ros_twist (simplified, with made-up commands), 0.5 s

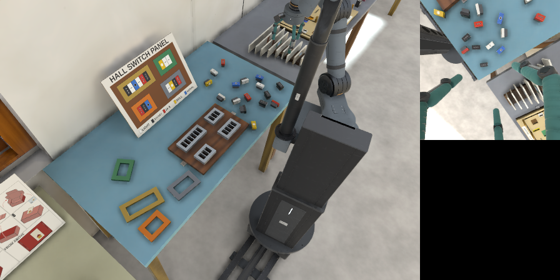R 440 356 1233, 0 0 -100, 0 100 0, 128. Base. Camera -881 100 2219, 51 26 -82, 47 -88 1

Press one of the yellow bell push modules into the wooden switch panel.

twist: {linear: {x: 0.000, y: 0.000, z: 0.000}, angular: {x: 0.00, y: 0.00, z: 0.00}}
gripper: {position: 0.128}
cmd_vel: {linear: {x: 0.130, y: -0.024}, angular: {z: 0.572}}
